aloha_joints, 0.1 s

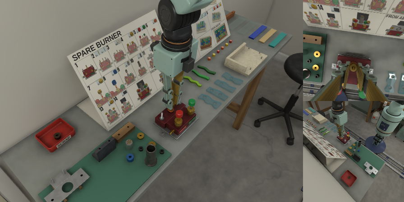R joints 16 41 102 0 37 -16, 773 -219 95, -1 0 -100, 0 -100 0, 22. Torso joints 147. Camera 408 293 753, 46 -51 -73, -74 -67 0
[0.286, 0.717, 1.788, -0.001, 0.643, -0.287, 0.13, 0.147]

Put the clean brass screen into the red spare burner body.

[0.286, 0.736, 1.798, -0.001, 0.609, -0.286, 0.00, 0.147]
